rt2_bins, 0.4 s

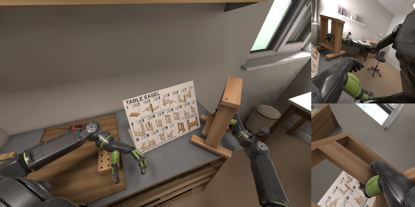R 653 -84 184, 19 98 7, 98 -19 6, 0, tips 16 42 119, 21 58 122, 5 45 120, -12 48 115, -27 96 107. L 233 182 161, -61 -59 -53, -58 79 -21, 79, tips 15 0 125, 21 -93 126, 4 -94 126, -12 -94 122, -27 -95 107. Base. Head 22 40. Camera 104 33 637, 71 29 -64, 37 -93 0

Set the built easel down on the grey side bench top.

0 131 140 121 130 127 124 255 127 129 127 128 128 128 128 128 128 128 128 128 128 125 128 128 128 128 128 128 128 47 128 128 128 128 128 128 128 128 128 128 128 128 128 128 128 128 128 128 128 128
